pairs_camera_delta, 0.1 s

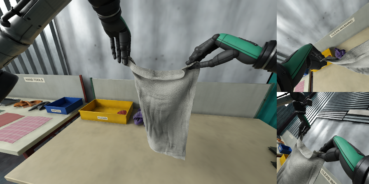R 174 -95 301, -57 27 77, -36 -93 6, 0, tips 15 36 126, 22 51 126, 4 48 126, -12 47 122, -28 49 109. L -45 -119 346, 4 84 55, -12 55 -83, 0, tips 15 -38 125, 19 -53 126, 4 -49 126, -12 -47 122, -28 -49 109. Base. Head 9 17. Camera 1400, -1 -93 -36

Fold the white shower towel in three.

R: position x=+5 y=-3 z=+0 rotation rx=-0.5 ry=-0.1 rz=-0.5 thumb thumb_x=+2 thumb_y=+27 thumb_z=-10 index index_x=-2 index_y=-14 index_z=-5 middle middle_x=+1 middle_y=-6 middle_z=-3 ring ring_x=+0 ring_y=+0 ring_z=+0 little little_x=+0 little_y=+1 little_z=+0 | L: position x=+2 y=+4 z=-3 rotation rx=-0.7 ry=+1.7 rz=+0.4 grip=+1 thumb thumb_x=+3 thumb_y=-25 thumb_z=-10 index index_x=+1 index_y=+17 index_z=-7 middle middle_x=+1 middle_y=+8 middle_z=-4 ring ring_x=+0 ring_y=+0 ring_z=+0 little little_x=+0 little_y=+0 little_z=+0 | base forward=+0 left=+0 turn_left=+0.0 | head pan=+0.1 tilt=+0.0
